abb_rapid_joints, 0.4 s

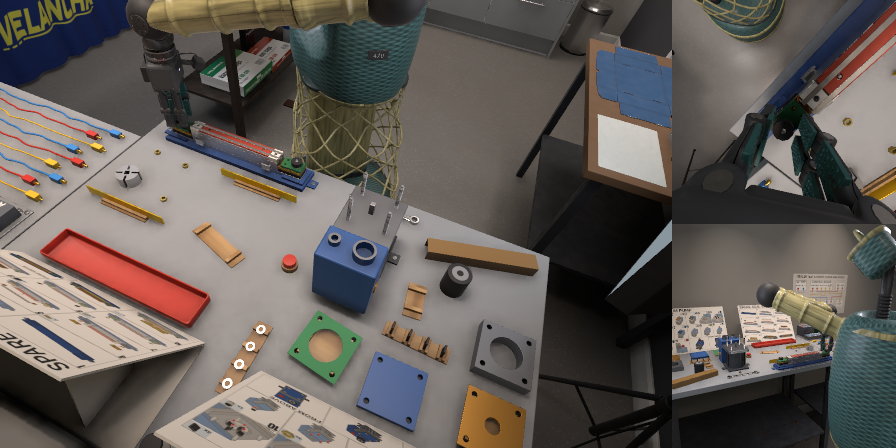R joints 112 -16 -83 136 76 -74 161, 368 -547 72, 0 0 -100, 99 -13 0, 33. Torso joints 549. Base. Camera 1212 -364 668, -60 18 -78, 19 98 8
MoveAbsJ [111.9,-15.8,-82.8,135.8,75.6,-74.2,160.6], vmax, fine, tool0;
g_MoveTo 33.1;
Set_torso [549.2];
Set_base [0.0,0.0,0.0];

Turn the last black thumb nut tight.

MoveAbsJ [116.0,-15.1,-79.7,135.9,74.1,-70.1,117.6], vmax, fine, tool0;
Set_base [-0.1,0.0,0.0];
